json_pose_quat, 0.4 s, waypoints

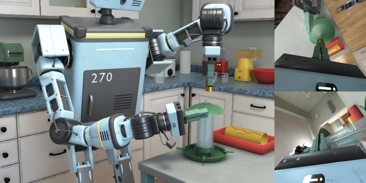R 550 117 166, 44 87 22, -32 38 -87, 5. L 519 165 262, 0 0 -100, -80 60 0, 5. Base. Camera 1385 -596 422, -86 48 -17, 48 88 0
{"right": {"position": [0.550, 0.117, 0.166], "rotation": [0.780, -0.557, 0.284, 0.002], "gripper": 0.005}, "left": {"position": [0.519, 0.165, 0.262], "rotation": [0.001, 0.446, -0.895, 0.000], "gripper": 0.005}, "base": [0.000, 0.000, 0.000]}

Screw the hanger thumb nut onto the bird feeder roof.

{"right": {"position": [0.550, 0.117, 0.165], "rotation": [0.777, -0.562, 0.283, 0.000], "gripper": 0.000}, "left": {"position": [0.519, 0.167, 0.253], "rotation": [0.000, 0.458, -0.889, -0.001], "gripper": 0.000}}
